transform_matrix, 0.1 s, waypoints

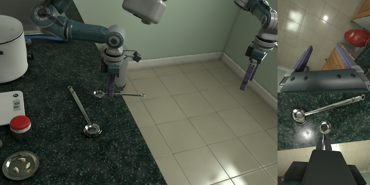R 228 -170 92, 0 0 -100, -97 23 0, 7. L 390 297 189, 6 -1 -100, 52 -85 4, 80. Camera 932 -430 720, -68 37 -63, 37 92 13
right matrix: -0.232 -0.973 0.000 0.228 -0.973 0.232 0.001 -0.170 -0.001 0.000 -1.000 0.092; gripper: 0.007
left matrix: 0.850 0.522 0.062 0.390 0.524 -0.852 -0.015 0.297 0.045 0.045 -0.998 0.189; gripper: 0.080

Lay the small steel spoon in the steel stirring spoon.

right matrix: 0.199 -0.980 -0.001 0.234 -0.980 -0.199 0.001 -0.181 -0.001 0.001 -1.000 0.093; gripper: 0.000
